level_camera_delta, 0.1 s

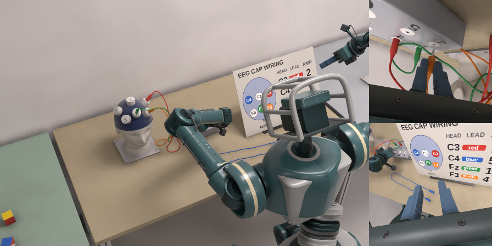R 519 991 1472, -64 71 27, 59 24 77, 27. L -21 1268 1453, -67 57 47, -57 1 -82, 11. Base. Camera 2116, -2 66 75, 100 3 0

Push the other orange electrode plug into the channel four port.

R500500500 L500501500500500500489 B500500500
